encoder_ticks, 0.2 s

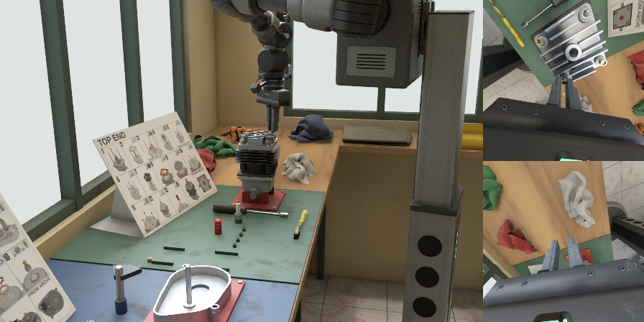R joints 102 41 -118 109 -69 3 62, 491 -309 1083, 0 0 -100, -100 -7 0, 18. L joints 99 -14 -118 100 -60 3 83, 396 -55 1041, 1 0 -100, 88 -48 0, 9. Torso joints 916. Base. Camera -261 1545 1435, 41 -87 -28, -90 -43 -1
3211,2519,709,3287,1263,2079,2750,18,3173,1892,709,3183,1369,2087,2997,9,916,0,0,2048

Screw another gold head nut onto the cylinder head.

3214,2520,710,3288,1262,2080,2750,18,3198,1882,681,3192,1411,2098,2667,7,915,0,0,2048
